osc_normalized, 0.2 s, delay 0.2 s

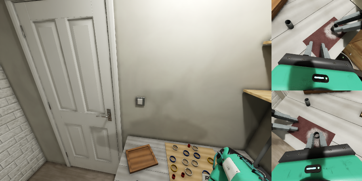R 320 -251 785, 71 7 -70, 10 -100 0, 20. L 380 -156 776, 7 -69 -72, -100 -10 0, 30. Base. Camera 137 -38 1604, 85 -38 -35, -41 -91 0

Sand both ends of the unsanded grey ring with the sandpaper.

[0.050, 0.086, 0.028, -0.004, 0.009, 0.003, 1.00, 0.000, -0.003, -0.001, 0.000, 0.000, 0.000, 0.46, 0.000, 0.000, 0.000]
